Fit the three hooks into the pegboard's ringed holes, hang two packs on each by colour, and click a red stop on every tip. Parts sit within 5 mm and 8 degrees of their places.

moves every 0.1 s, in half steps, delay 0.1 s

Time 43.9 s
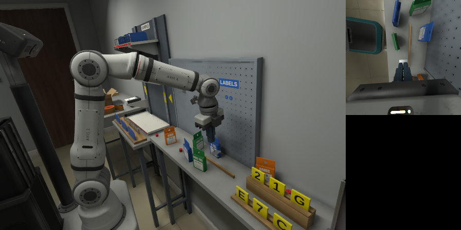C521 R528595420504599510575491566002e440510390

R516412533493404485500
R517412534493404485500
R521412537492406482500
R522412538492410482500
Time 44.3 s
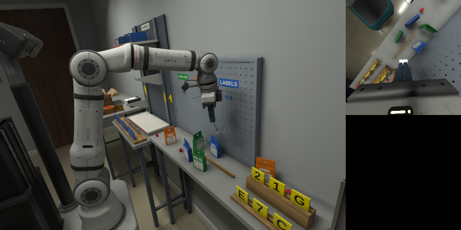C521 R532573427509599509505491599002e439510391

R525420537491420484500
R528432534492436487500
R525454526495460490500
R520472516498480495500
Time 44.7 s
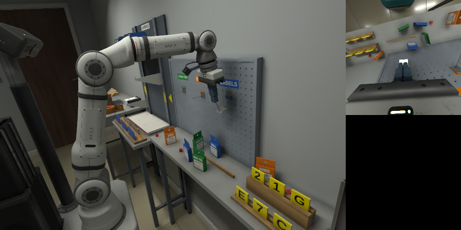C521 R536559434515598509456498590002e442511394

R511486506501492498500
R506496502
hold
hold
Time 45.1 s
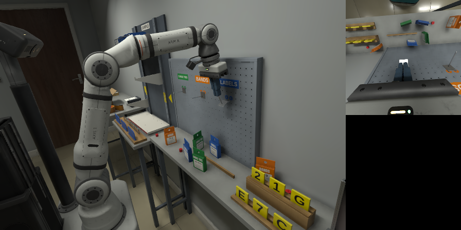C521 R539555436517598510448500585002e445512395

hold
R501498503500502500500
R502496505501504498500
R504496506
R504494506
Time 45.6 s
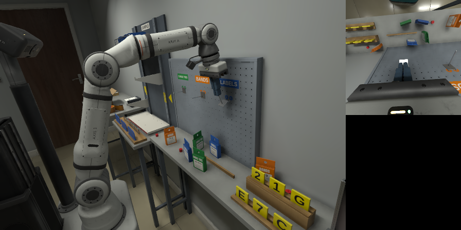C521 R539555437517598510449500586002e445512395

R507494505
R507494505
R508496503
R507496505
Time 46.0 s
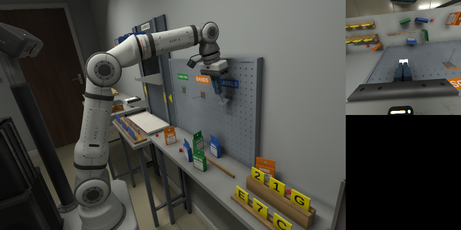C521 R540553438517598510450500586002e446513396

R511494506
R512496507
R511498506
R500502500500500500500
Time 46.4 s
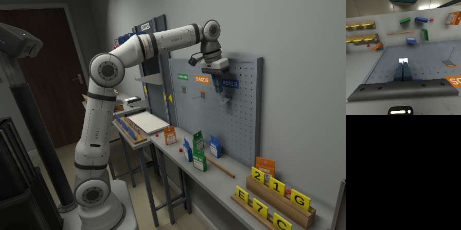C521 R542552439517598510450500586002e449514397

R498506499
hold
hold
hold
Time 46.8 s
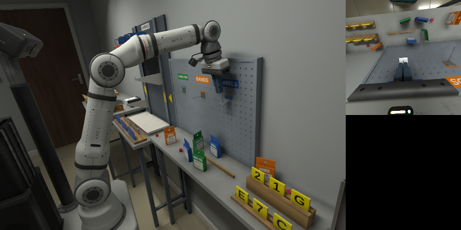C521 R541553439517598510450500586002e448514397

hold
R495500496503500497500
R489500494504500495500
R488498493505500491500
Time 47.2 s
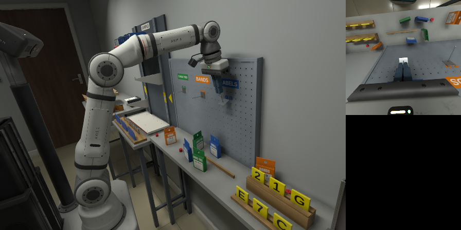C521 R541553438518598511450500586002e446513395

R491498495507500488500
R497500497507500488500
R499498497506500489500
R504500501505500491500
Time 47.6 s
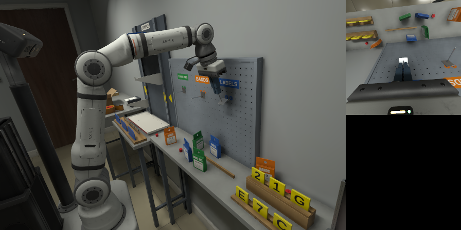C521 R540553437526595516449500586002e440511393

hold
R502498501
R500498500501498498500
hold
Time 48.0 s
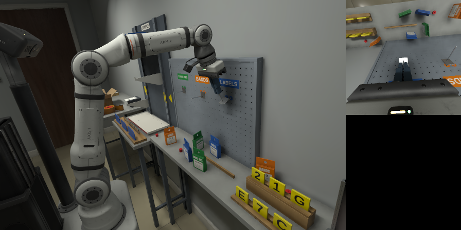C521 R540553437528594517449500586002e439510392

hold
R502500501
R503498503499502502500
R505494504
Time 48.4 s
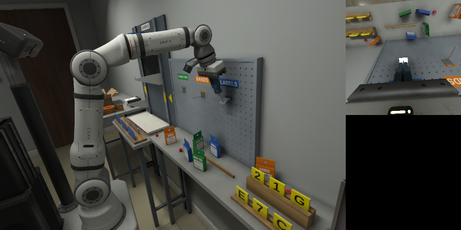C521 R540553437529594517449500586002e438510392

R507494505
R507494505
R509494505
R511496506
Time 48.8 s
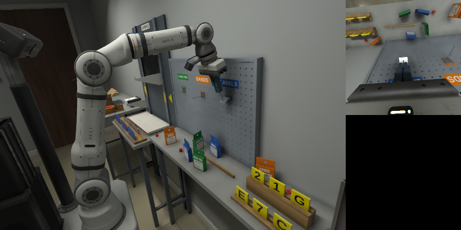C521 R541551438528595516449500586002e440511393

R511498506
R509496505
R502496501500500500500
R500496500
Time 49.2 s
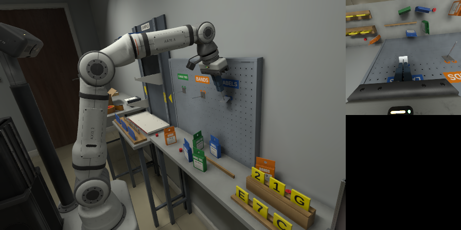C521 R543551439528595517449500586002e442511394

hold
hold
R500498500505500493500
R500498500509500486500
R496500499512500479500
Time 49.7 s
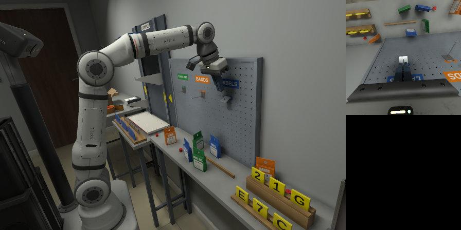C521 R543551439530593518449500586002e442511393

R494502498513500477500
R493504495513500475500
R492506493513500477500
R491508495515500478500
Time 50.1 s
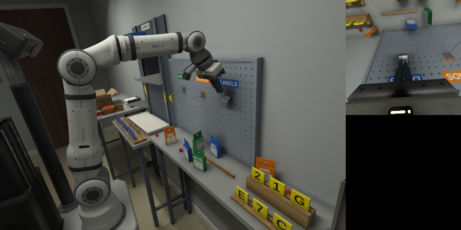C521 R543552439546585527449500586002e431509389

R491508495515500478500
R491510495513500477500
R491514495513500477500
R491524495512500479500
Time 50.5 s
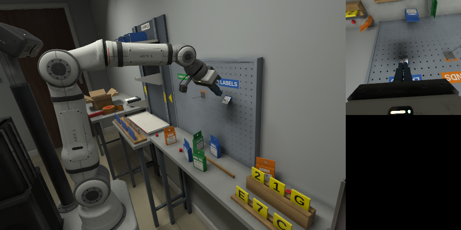C521 R541555438559573535449500586002e421507385

R489534494511500483500
R493548495506500489500
R497554497
R500548500500500500500
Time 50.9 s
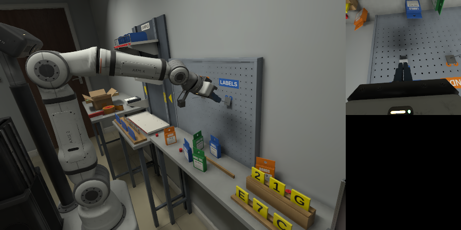C521 R540563438568562540449500586002e416507383

R504540501
R502526501
hold
hold
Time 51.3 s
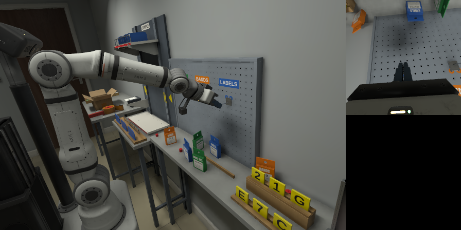C521 R541567438568561540449500586002e417507383

R498510499498500506514
R498508499
R498506499
R498500499
R491488495
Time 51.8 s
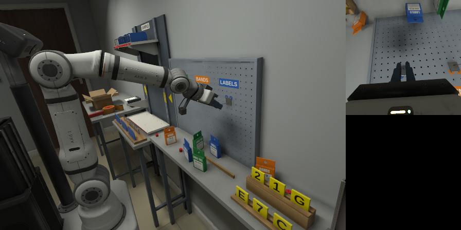C521 R541568438567562540449500586016e417507383

R481482489499500502540
R472480483499500502540
R468486484499500502540
R463520491495502507540
